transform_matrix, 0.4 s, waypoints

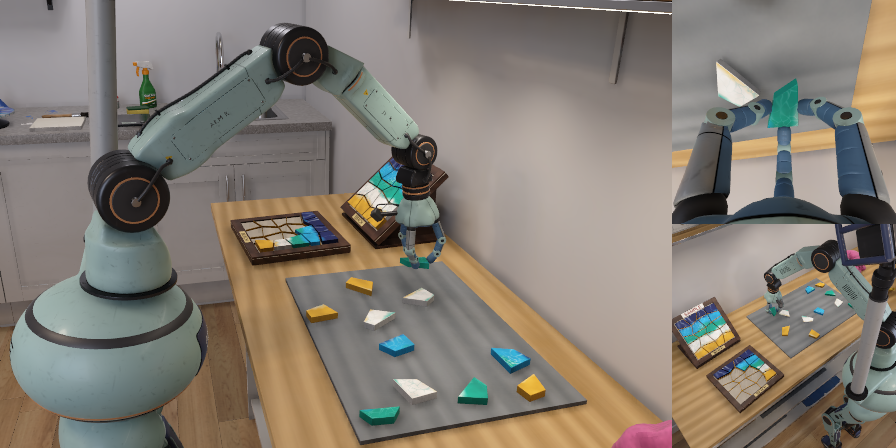R 589 116 78, 10 -2 -99, 68 73 6, 32, tips 0 -23 147, 21 13 146, -20 12 146. Base. Camera 49 -1074 654, 26 90 -36, 96 -27 1
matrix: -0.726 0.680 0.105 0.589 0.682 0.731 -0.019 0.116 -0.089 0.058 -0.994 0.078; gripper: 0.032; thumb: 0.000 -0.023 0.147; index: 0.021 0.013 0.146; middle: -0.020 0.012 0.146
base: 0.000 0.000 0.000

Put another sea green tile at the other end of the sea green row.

matrix: -0.954 0.290 0.078 0.530 0.290 0.957 -0.003 0.226 -0.075 0.019 -0.997 0.078; gripper: 0.017; thumb: 0.000 -0.017 0.144; index: 0.014 0.008 0.143; middle: -0.013 0.006 0.143
